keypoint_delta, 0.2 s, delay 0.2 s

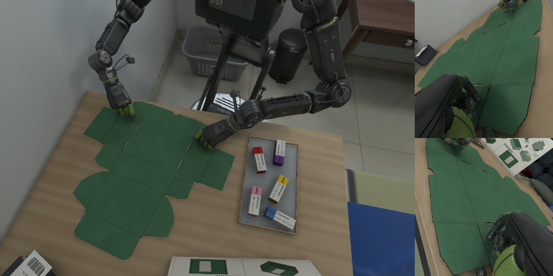R -299 797 526, 8 99 -15, 49 -17 -85, 26, tips 14 18 106, 17 75 107, 6 44 74, -10 40 66, -21 39 60. L 18 797 396, -17 98 -5, 95 18 27, 26, tips 16 -18 106, 16 -75 107, 6 -44 75, -10 -40 66, -22 -39 60. Base. Camera 798, 2 89 46, 100 -2 0

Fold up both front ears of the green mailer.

R523504533501502504499499493t506499501i500500500m500500501r500500499l501500500 L510502509503501501493499506t501500500i500500500m500500500r500500499l501500500 B500500500
